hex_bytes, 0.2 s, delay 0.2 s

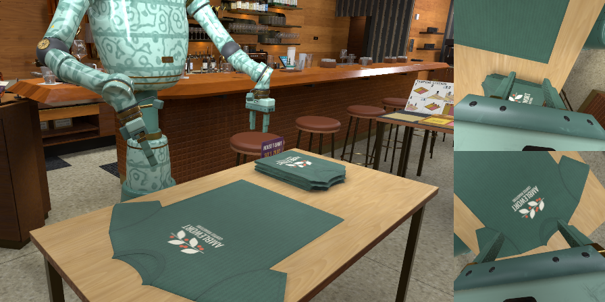R -208 335 991, 41 91 -3, 26 -15 -95, 110. L 135 337 1398, -1 100 0, -69 -1 72, 55. Base. Camera 597, 1 30 95, 100 -3 0

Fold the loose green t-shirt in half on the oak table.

6C57B57A08D66BF6610008008008008008008007FA800800800
